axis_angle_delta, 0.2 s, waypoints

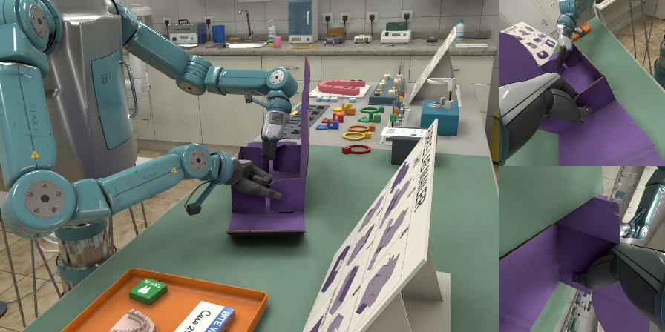R 483 -105 888, 86 -6 -51, 7 100 1, 0, tips 16 39 124, 17 50 125, 7 45 63. L 458 122 873, -18 -1 -98, 1 100 -1, 0, tips 20 -40 124, 17 -52 125, 6 -45 61. Base. Camera 468 -1057 1300, -4 94 -34, 100 3 -5

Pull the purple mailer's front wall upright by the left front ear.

right position: 0.0 -0.2 -0.7; rotation: -0.31 -0.95 -0.01 1.8; thumb: 0.5 2.8 -1.3; index: 0.6 -2.8 -1.5; middle: 0.0 0.0 0.0
left position: -0.1 0.1 -0.3; rotation: 0.44 -0.90 0.06 1.1; gripper: 0.0; thumb: 0.0 0.1 0.0; index: -0.1 0.0 0.0; middle: 0.0 0.0 0.1
base: 0.0 0.0 0.0
